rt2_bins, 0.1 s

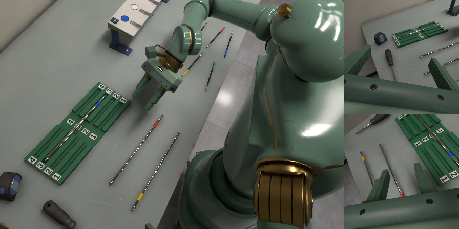R 450 9 144, 37 66 -66, 82 -57 -10, 47. L 375 392 225, 76 -54 -36, -64 -69 -32, 110. Camera 361 437 856, -1 -50 -87, -96 -23 14

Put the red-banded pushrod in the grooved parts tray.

0 125 141 121 119 129 139 171 128 128 128 128 128 128 0
